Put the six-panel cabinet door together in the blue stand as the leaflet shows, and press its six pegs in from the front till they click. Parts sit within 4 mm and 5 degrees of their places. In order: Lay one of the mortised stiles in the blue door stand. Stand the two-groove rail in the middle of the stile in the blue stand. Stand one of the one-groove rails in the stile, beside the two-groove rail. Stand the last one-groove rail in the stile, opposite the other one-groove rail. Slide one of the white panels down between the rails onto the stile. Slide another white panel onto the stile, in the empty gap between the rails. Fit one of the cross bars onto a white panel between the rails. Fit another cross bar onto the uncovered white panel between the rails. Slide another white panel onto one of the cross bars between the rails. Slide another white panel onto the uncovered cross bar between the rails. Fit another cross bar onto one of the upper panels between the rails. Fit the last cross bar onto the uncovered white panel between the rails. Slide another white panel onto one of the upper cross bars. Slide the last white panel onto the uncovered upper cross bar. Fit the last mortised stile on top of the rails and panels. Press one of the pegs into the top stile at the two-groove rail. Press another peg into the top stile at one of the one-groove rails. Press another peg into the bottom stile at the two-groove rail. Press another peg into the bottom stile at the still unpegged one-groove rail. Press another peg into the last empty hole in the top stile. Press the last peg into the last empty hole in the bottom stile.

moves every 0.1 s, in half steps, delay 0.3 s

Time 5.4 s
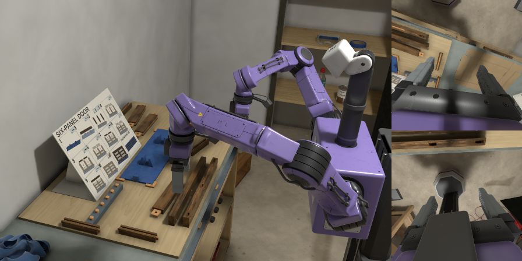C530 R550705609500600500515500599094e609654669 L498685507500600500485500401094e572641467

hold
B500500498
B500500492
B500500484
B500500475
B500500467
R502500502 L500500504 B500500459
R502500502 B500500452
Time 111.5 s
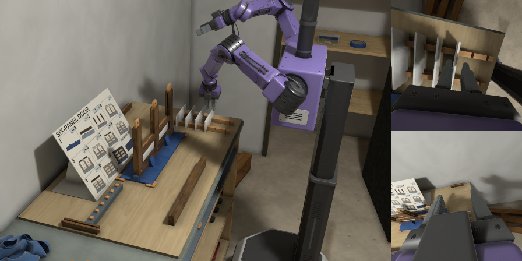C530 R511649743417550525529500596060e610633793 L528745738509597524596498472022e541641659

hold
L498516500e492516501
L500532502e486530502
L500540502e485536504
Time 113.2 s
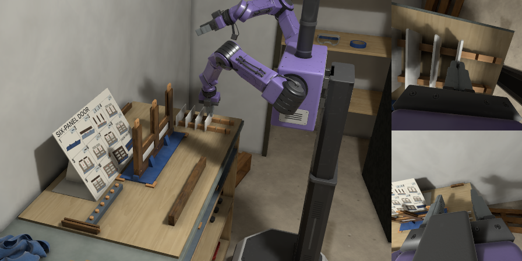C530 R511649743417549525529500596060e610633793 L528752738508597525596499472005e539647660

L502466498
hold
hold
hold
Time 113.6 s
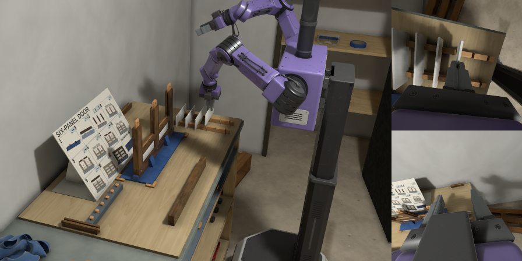C530 R511649743417549525529500596060e610633793 L528743738508597525596499472005e540642659

hold
L496474498
L493446491
L481416476e497450457
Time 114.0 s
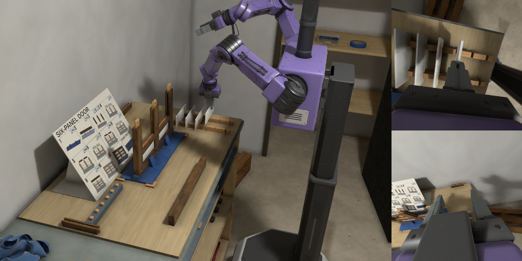C530 R511649743417549525529500596060e610633793 L528742738509597525596499472005e540640658

L469404456e491444440
L455400436e487442424
L447404425498502500500e488446418
L440414416e486456414
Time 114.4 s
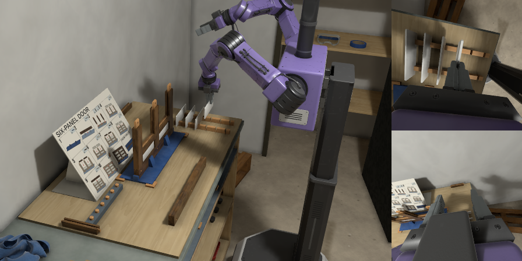C530 R511649743417549525529500596060e610633793 L526732736508597525596499472005e541635655

L436420414e487464412
L432426409e489472412
L433430407e493476412
L431434405500500500500e496482415
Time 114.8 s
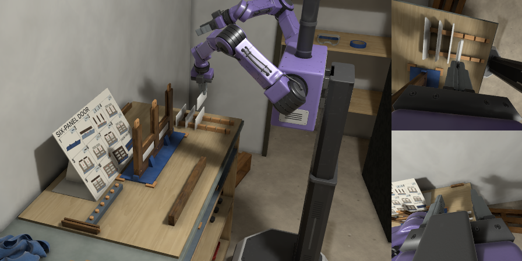C530 R511649743417549525529500596060e610633793 L516715722508597525596500471005e539625640

L429438403e498488419
L427440403e499494423
L427442403e499498429
L425444400e500500436
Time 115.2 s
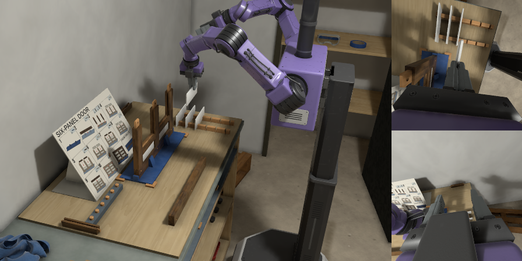C530 R511649743417549525529500596060e610633793 L504702705508596525596500471005e537620624

L425446400e499504439
L426448398e499508445
L426450398e498512451
L426454398e497514459
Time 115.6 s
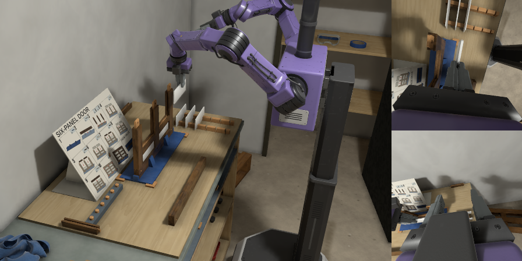C530 R511649743417549525529500596060e610633793 L491692688508596526596500471005e537620610

L424456398e494516467
L422462396e491520473
L424470396500500502500e488522480
L429496403e484528482
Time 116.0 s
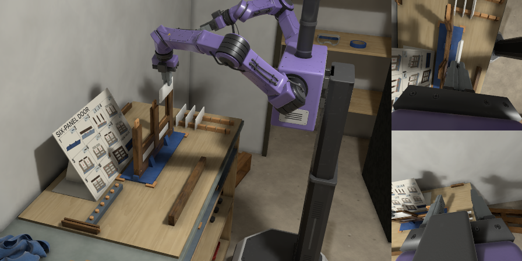C530 R511649743417549525529500596060e610633793 L478683669508596526596500471005e537621601

L439520418e482532486
L460542445
L477546471
L493532489
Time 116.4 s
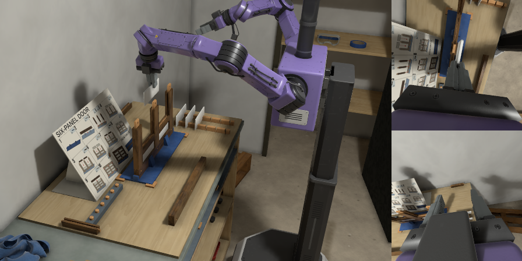C530 R511649743417549525529500596060e610633793 L465679651507596526596501471005e535625596

L498514498
hold
hold
hold
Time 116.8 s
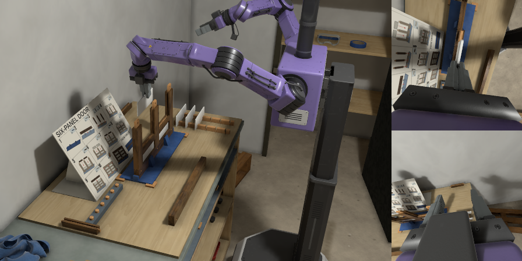C530 R511649743417549525529500596060e610633793 L461686646507596526596500471005e532630595

L502502502
L502506502498500500500
L502516502
L502526500
L502536500
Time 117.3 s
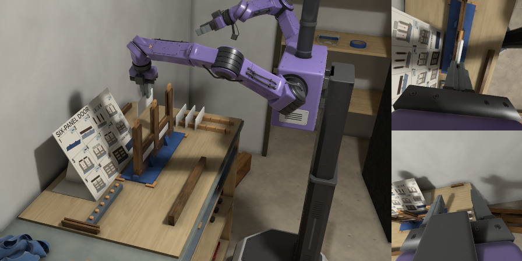C530 R511649743417549525529500596060e610633793 L461686646507596526596501471005e533630595

L500538500
L500532500
L500522500
L500518500
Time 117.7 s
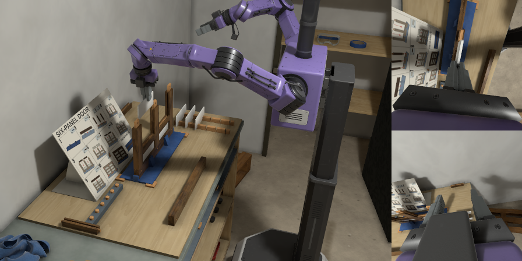C530 R511649743417549525529500596060e610633793 L461690646507597525596500471005e532630594

L502524500
L500544500
L500566500e487526492
L500586498
